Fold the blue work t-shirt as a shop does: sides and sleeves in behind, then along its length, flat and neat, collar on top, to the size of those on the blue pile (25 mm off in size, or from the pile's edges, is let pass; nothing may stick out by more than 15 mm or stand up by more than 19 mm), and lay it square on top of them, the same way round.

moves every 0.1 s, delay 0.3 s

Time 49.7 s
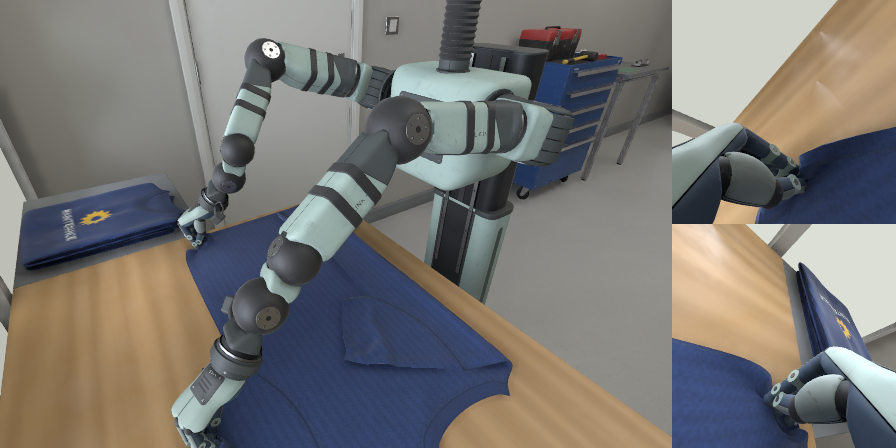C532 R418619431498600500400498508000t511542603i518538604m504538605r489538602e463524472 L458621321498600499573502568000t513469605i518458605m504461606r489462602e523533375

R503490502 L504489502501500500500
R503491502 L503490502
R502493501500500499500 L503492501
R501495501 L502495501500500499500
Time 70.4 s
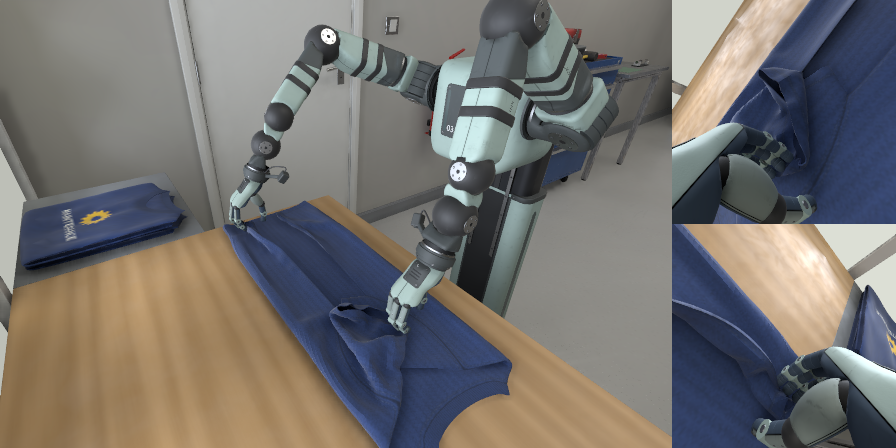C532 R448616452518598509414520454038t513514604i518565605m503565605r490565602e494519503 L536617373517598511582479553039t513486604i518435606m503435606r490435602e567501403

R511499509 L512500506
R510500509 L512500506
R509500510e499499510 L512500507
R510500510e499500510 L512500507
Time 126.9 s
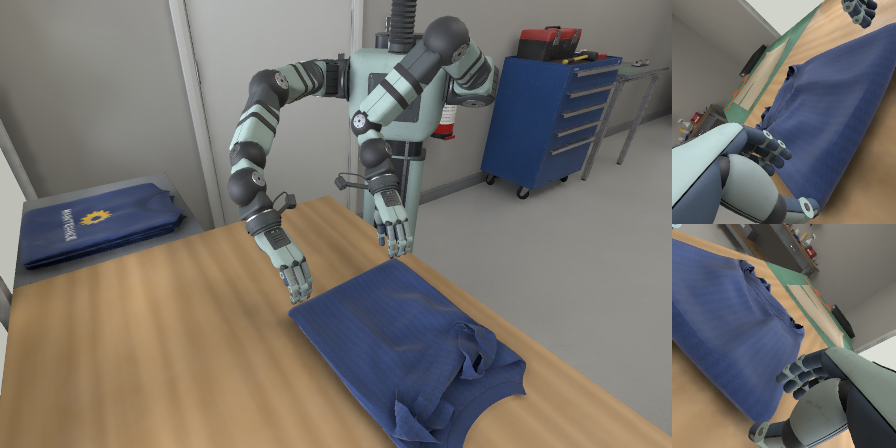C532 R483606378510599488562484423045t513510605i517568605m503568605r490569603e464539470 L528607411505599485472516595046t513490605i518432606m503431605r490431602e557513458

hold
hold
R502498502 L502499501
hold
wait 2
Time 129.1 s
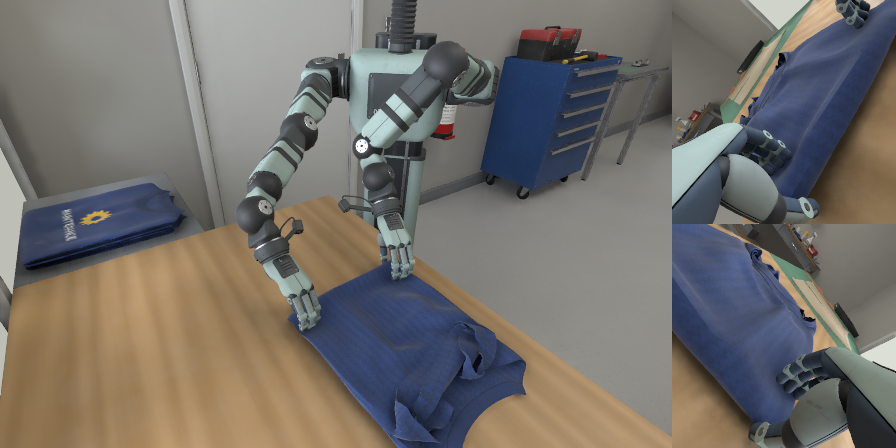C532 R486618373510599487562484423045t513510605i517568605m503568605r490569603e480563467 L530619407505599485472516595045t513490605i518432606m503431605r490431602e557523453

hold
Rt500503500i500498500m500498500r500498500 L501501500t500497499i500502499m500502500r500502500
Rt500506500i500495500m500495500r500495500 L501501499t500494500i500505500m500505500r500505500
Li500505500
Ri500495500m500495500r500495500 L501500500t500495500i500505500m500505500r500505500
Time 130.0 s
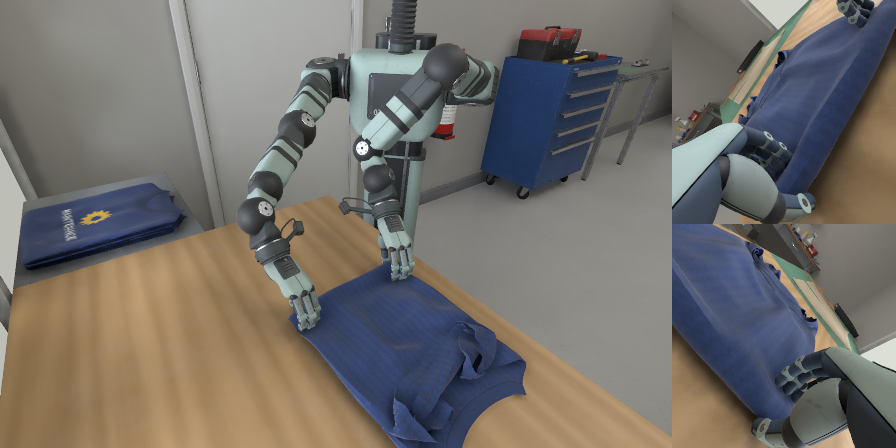C532 R486618373510599487562484423038t513515605i517564605m503565605r490564603e479561467 L530620407505599485472516595035t513484605i518436605m503436605r490437602e557524452

Rt500505500i500494500m500494500 Lt500495500i500506500m500505500r500505500
Rt500506500i500493500m500494500r500495500 Lt500495500i500506500m500505500r500505500
Rt500507499i500492499m500494499r500494500 Lt500495500i500507500m500505500r500505500
Rt500507499i500492499m500493499r500494500 Lt499495500i500507500m500506500r500505500
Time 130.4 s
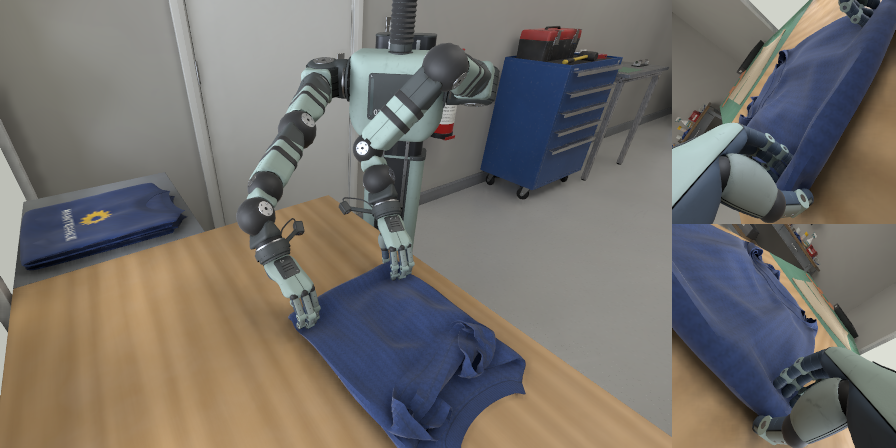C532 R486618373510599487562483423031t513517605i517560606m503561606r490556602e479561467 L531620407505599485472516595026t513480605i518441606m503441605r490443602e557524452

Rt500507499i500491499m500493499r500494500 Lt499494499i500508499m500506499r500505500
Rt500506500i500498500r500494499 Lt499493499i500509499m500506499r500505500
R501499504m500494500r500494499 L501499501501500500500i500509499m500506499r500505500
R501496504502501501500t499506500i500500499r500494499 L501496501t500495500i500509499m500505500r500505500
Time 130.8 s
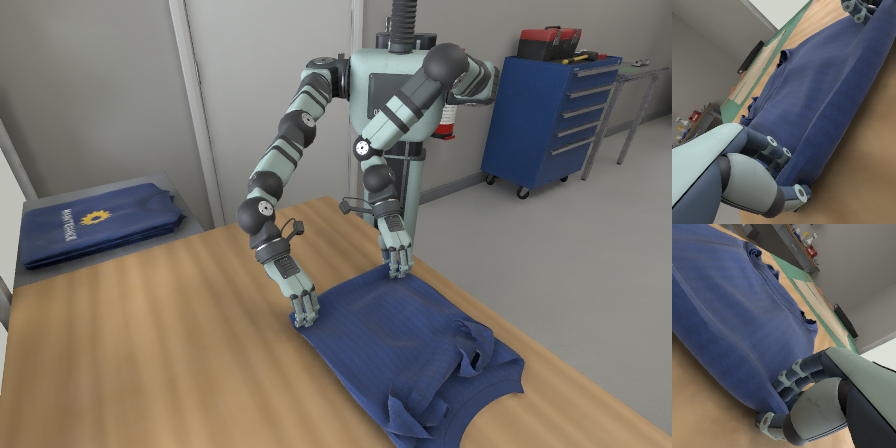C532 R486618373510599487562483423021t513522605i518555606m503556605r490550603e479561467 L531619407505599485472516595018t513476605i518447606m503445606r490448602e557524452

R501493504t499508499m500494499r500494500 L501492501502500501500t499495500i500503499m500505500r500506500
R501489503502500502500t499509499m501498499r500495500 L502489500503500501500t500494500m500505500r500506500
R501486502t500508499r500495500 L502487499t500492499m500506499r500506500
R504486502502500502500t500507499 L502486499502500501500t500491499m500506500r500506499
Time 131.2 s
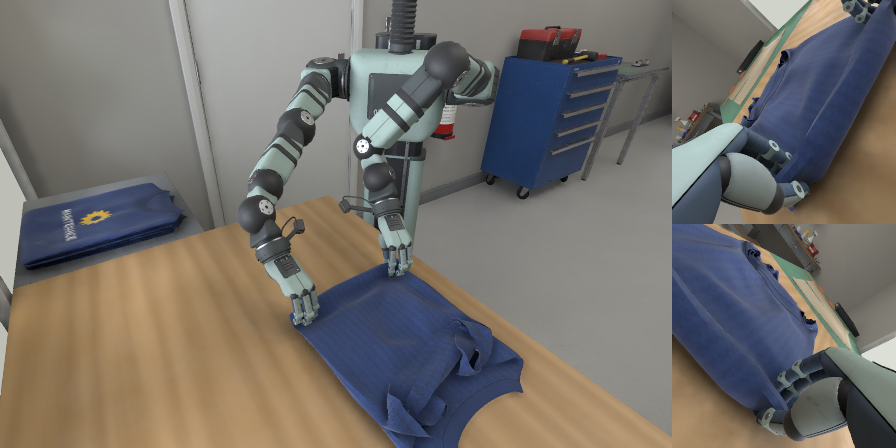C532 R487617373510599488561485422017t513524605i518554606m503553606r490544602e478560467 L531618407505599486472515595009t513473605i518452607m503450606r489454603e558523452

R502485502t500507499r500496499e507500498 L502486499502500501500t499496499m500507499
R502486503502500501500t499507499e508504500 L502487499502500501500m500507499
R502488504t500506498i500498499m500498499r500505499e504500499 L502489500502500501500t500490497i499506498m500504498r501501499
R503490503501500501500t501518492i500490497m500493497r501507499e501494500 L502491500t501476492i499513495m501507496
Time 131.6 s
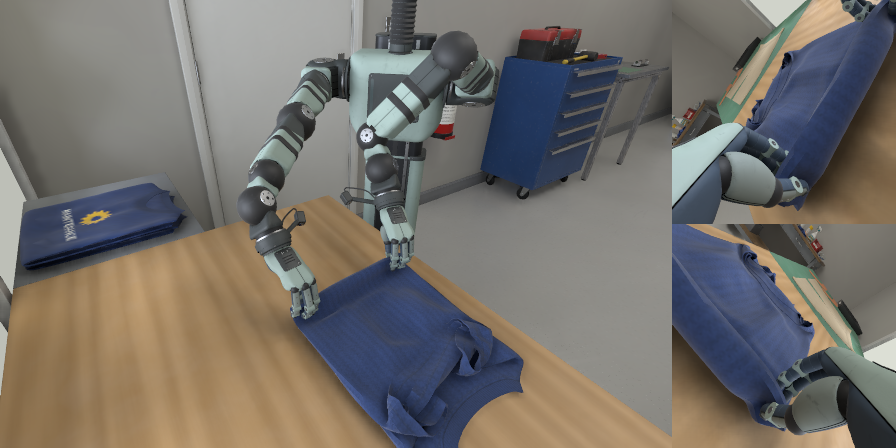C532 R487612372507599491562488422011t513530605i518555605m504552606r489541603e479556466 L531613406503599489472511595006t513471606i518450607m503454607r489460603e561519452

R502493504t503529485i499483494m500490496e497493499 L501494500501500500500t503465484i498519492m501510494
Rt503532482i499481493m500488495 Lt504461479i498522490m501512493
Rt503530483
Lm503512493r500503499
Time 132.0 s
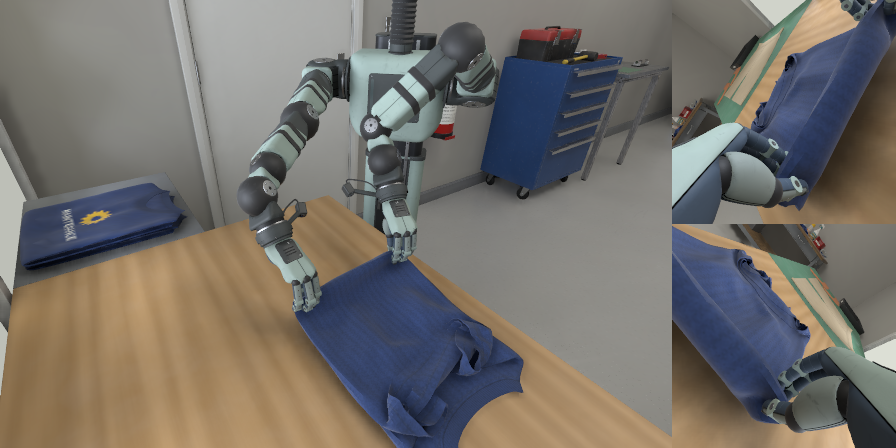C532 R488608372506600493562491422006t514534604i518554605m504551605r489546602e481556465 L531609406502600492472509596004t513470606i519452606m503455607r489460603e564515452

L501499501
hold
hold
hold
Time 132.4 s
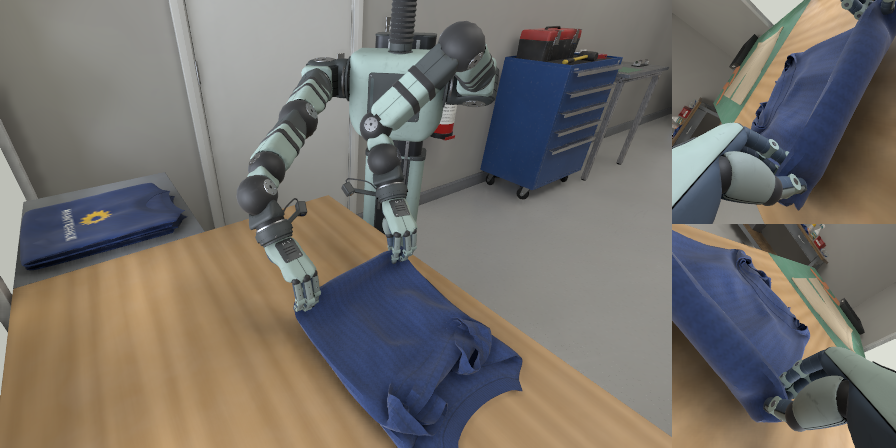C532 R487608372506600493562491422004t514536604i517554605m503551605r490547602e480555465 L531609406503600492472508596002t513468606i518452606m502455606r489459603e564515452

R500499504
hold
hold
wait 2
R500494505e494489499 L500495503
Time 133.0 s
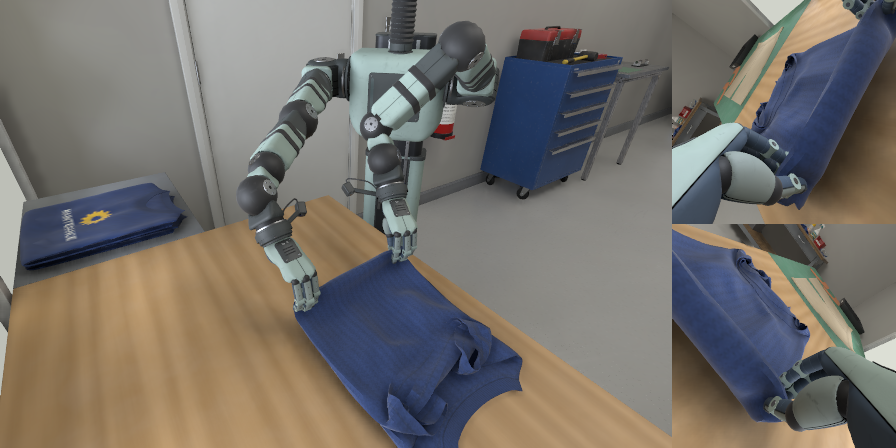C532 R487608372506600493562491422004t514536604i517554605m503551605r490547602e480555465 L531609406503600492472508596002t513468606i518452606m503455606r488459603e564514452

R499490506501500501500e488480500 L499491504
R498487508 L497488505501500501500
R497486508501501501500 L497487506
R496483508501501501500 L497484505502499501500
R496483509502500502500 L497484506
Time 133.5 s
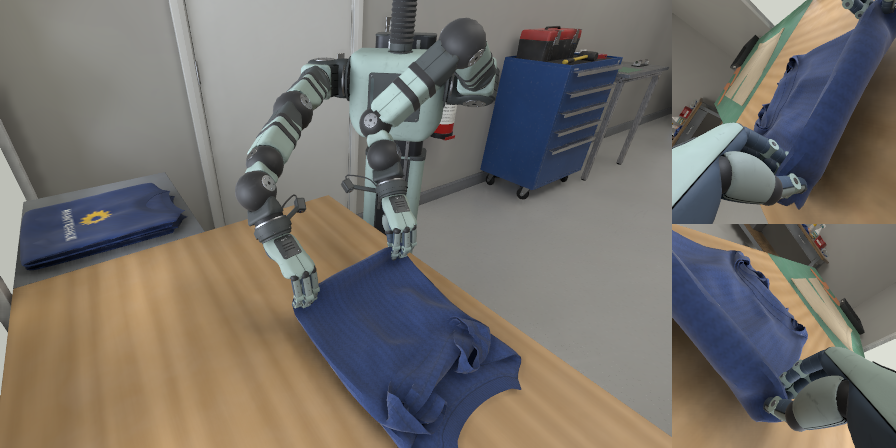C532 R487606373505600494562492422004t514536604i517554605m503551605r490547602e477550465 L531607406503600492472508596002t513468606i518452606m503455606r488459603e564513453

R496481508502500502500 L496482507502499500500
R496480508502501502500 L496481508502500500500
R495479509 L495479508502500501500
R495479509502501501500 L495479508502499501500
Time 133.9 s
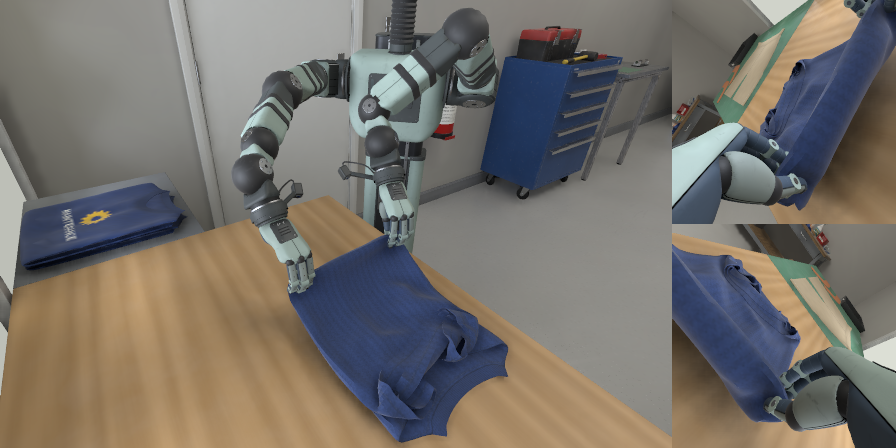C532 R485599375503600496562495422004t514536604i517554605m503551605r490547602e472539467 L529600409501600495471505596002t513468606i518452606m503455606r488459603e565509455

R495478509 L495478509
R496478510501500501500 L496478509
R495478510 L495478509501500501500
R495477510501501501500 L495478509
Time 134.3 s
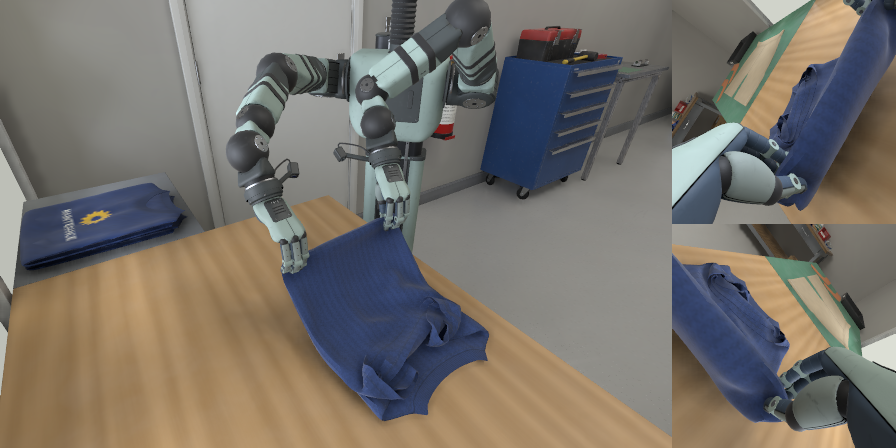C532 R482590378502600498561498421004t514536604i517554605m503551605r490547602e469530469 L526591412501600498470502595002t513468606i518452606m503455606r488459603e566504458

R495478509r500499500 L495478509501499500500
R496479509 L496479509
R495480509 L495480509
R495480509 L496480508e497489513
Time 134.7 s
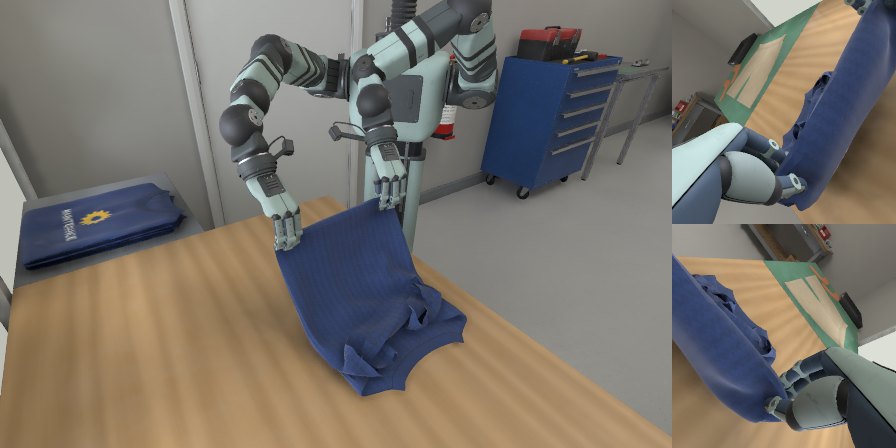C532 R480581382500600499560499420004t514536604i517554605m503551605r490547602e466522472 L524582415500600499470501595002t513468606i518452606m503455606r488459603e567499462

R496481509 L496482508e497489513
R497482508500501501500 L497483508
R497484507 L497485507501499501500
R498486506 L498486506
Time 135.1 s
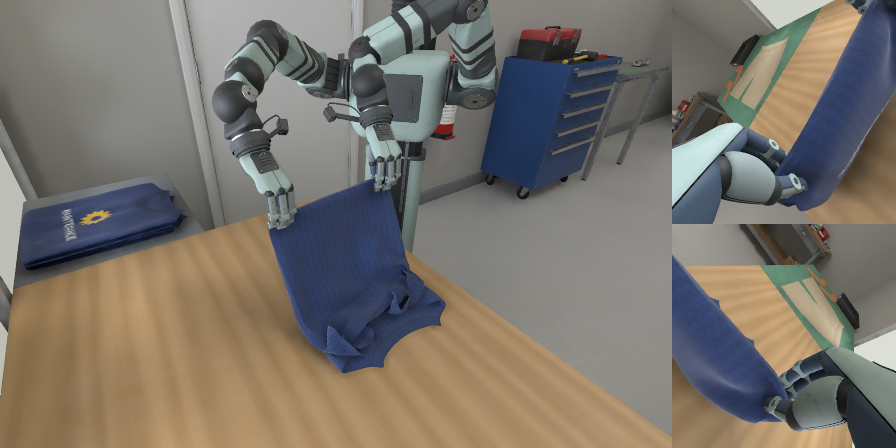C532 R477572385500600499560499420004t514536604i517554605m503551605r489547602e464515476 L522573418501600499469501595002t513468606i518452606m503455606r488459603e566494467

R499488505501500500500 L499488505
R499490505 L499490505
hold
L501498502
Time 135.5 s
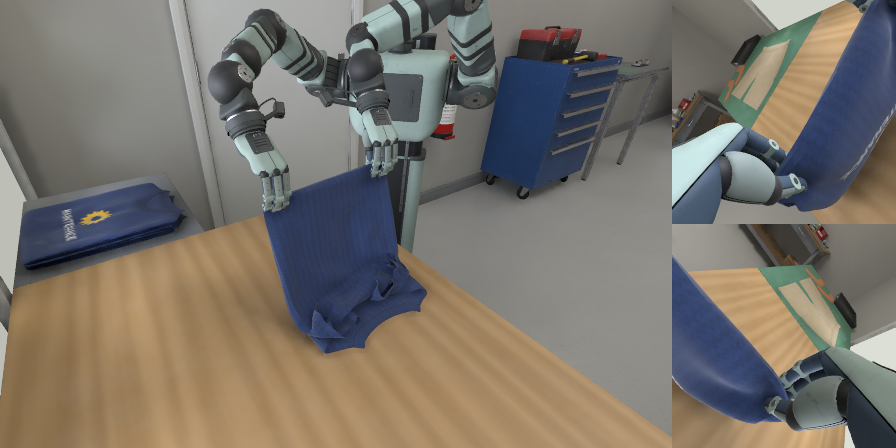C532 R476566388500600499560500420004t514536604i517554605m503550605r489547602e463510479 L520567421500600500468500595002t513468606i518452606m503455606r488459603e565491471

R501499501
hold
hold
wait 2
R502499501 L502499501
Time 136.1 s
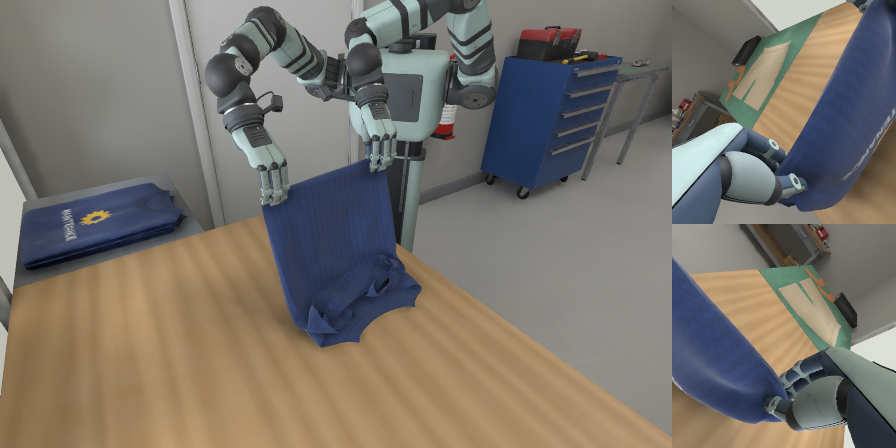C532 R475564389500600500560500420004t514536604i517554605m503550605r489547602e463509480 L519566422500600500468500595002t513468606i518452606m503455606r488459603e565490472

R502499500
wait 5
R501496502 L502497502
R501491502e501495498 L502491501e499494500
R501484502e501488498 L501484501e498486499
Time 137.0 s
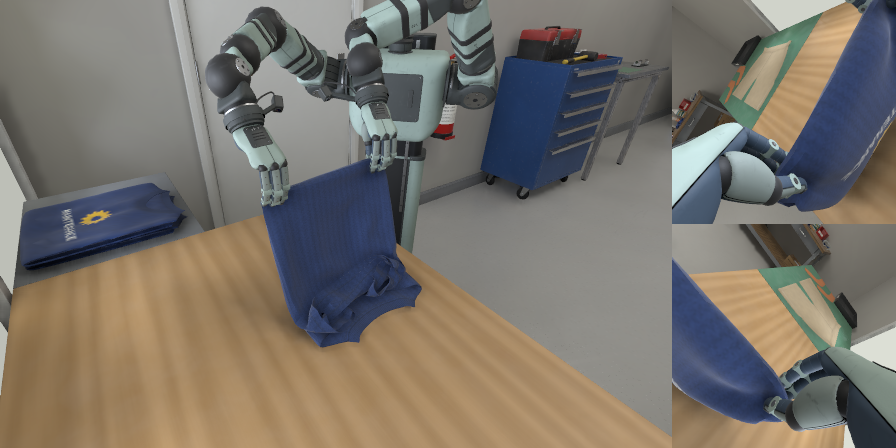C532 R475564388500600500560500420004t514536604i517554605m503550605r489547602e463509479 L520565422500600500468500595002t513468606i518452606m503455606r488459603e565490472

R502478501e501483497 L501479501e498481499
R502475501e502481497 L502475502e499479499
R501472501e502480498 L502472501e500478500
R501475501e502481498 L502475501e499479500
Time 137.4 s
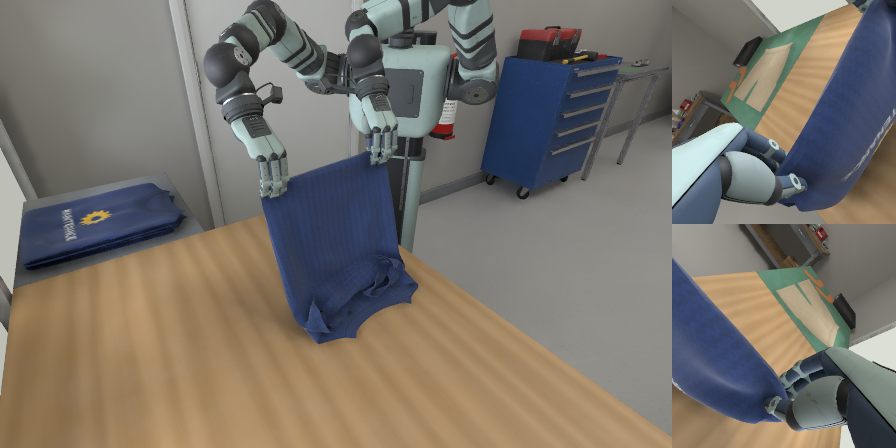C532 R475559388500600500560500420004t514536604i517554605m503550605r489547602e463506480 L519561422500600500468500595002t513468606i518452606m503455606r488459603e566486473

R502478502e501482498 L502479501e499481499
R502479502e501483498 L501480501e498482498
R501478501e501483498 L501479501e499481498
R501479501e501482497 L502479501e499481499
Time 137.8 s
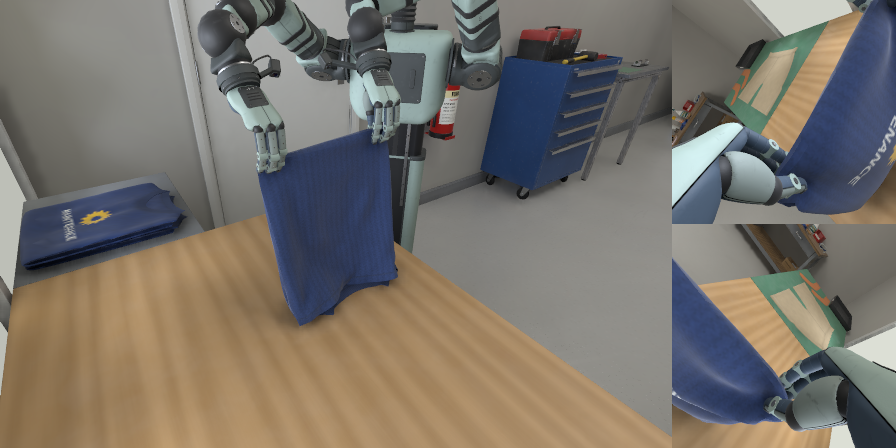C532 R475548388500600500560500420004t514536604i517553605m503550605r489547602e464496480 L520550422500600500468500595002t513468606i518452606m503455606r488459603e566476473

R501478502e501482498 L502478501e499480499
R502478502e501482498 L502478502e499481499
R502479501e501483497 L501479502e499482499
R501479501e502483497 L501479501e499482498
